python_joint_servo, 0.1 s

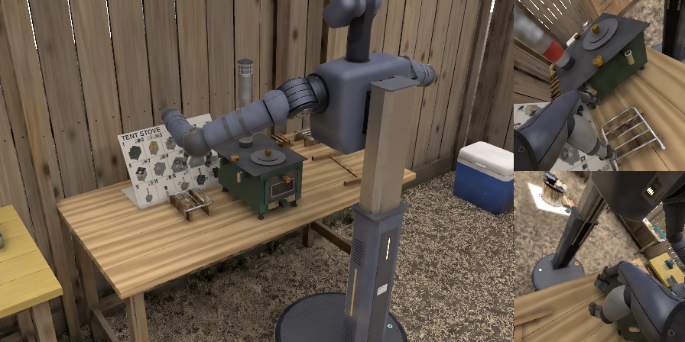R joints 50 66 -55 123 113 -88 -77, 318 -220 1026, -2 0 -100, -64 77 1, 32, tips 15 23 124, 24 70 125, 6 70 125, -10 40 66, -22 39 59. L joints 44 55 -48 78 95 -81 -81, 505 350 909, 0 13 -99, 4 99 13, 89, tips 14 5 125, 24 -98 126, 6 -99 126, -10 -40 66, -22 -39 59. Torso joints 780. Base. Camera -1136 1202 1836, 73 -51 -46, -57 -82 1
right.servo_j([0.872, 1.153, -0.966, 2.146, 1.964, -1.540, -1.339])
right.gripper.move(0.032)
right.move_thumb(0.015, 0.023, 0.124)
right.move_index(0.024, 0.070, 0.125)
right.move_middle(0.006, 0.070, 0.125)
right.move_ring(-0.010, 0.040, 0.066)
right.move_little(-0.022, 0.039, 0.059)
left.servo_j([0.769, 0.959, -0.846, 1.361, 1.658, -1.414, -1.417])
left.gripper.move(0.089)
left.move_thumb(0.014, 0.005, 0.125)
left.move_index(0.024, -0.098, 0.126)
left.move_middle(0.006, -0.099, 0.126)
left.move_ring(-0.010, -0.040, 0.066)
left.move_little(-0.022, -0.039, 0.059)
torso.move(0.780)
base.move(0.000, 0.000, 0.000)

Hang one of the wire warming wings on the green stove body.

right.servo_j([0.871, 1.153, -0.967, 2.144, 1.962, -1.539, -1.340])
right.move_index(0.024, 0.071, 0.125)
right.move_middle(0.006, 0.071, 0.125)
right.move_ring(-0.010, 0.041, 0.066)
right.move_little(-0.021, 0.039, 0.059)
left.servo_j([0.735, 0.900, -0.894, 1.238, 1.641, -1.333, -1.528])
left.move_thumb(0.015, 0.006, 0.124)
left.move_index(0.024, -0.098, 0.125)
left.move_ring(-0.010, -0.040, 0.065)
left.move_little(-0.021, -0.039, 0.059)
torso.move(0.781)
